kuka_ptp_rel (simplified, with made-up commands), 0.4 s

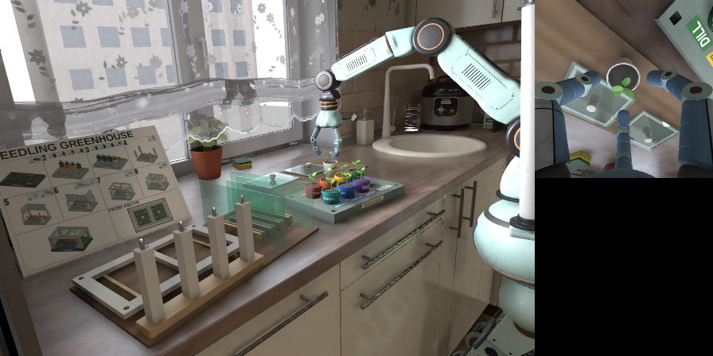R joints -13 33 75 -2 67 -85, 562 130 103, -1 0 -100, -14 99 0, 64, tips 0 -40 147, 34 20 147, -35 20 146. Torso joints 304. Base. Camera -251 1159 397, 72 -63 -28, -67 -74 -7

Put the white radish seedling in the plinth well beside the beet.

PTP_REL {A1 0.12, A2 2.05, A3 2.70, A4 -0.05, A5 -4.75, A6 0.02}
GRIP(64.1)
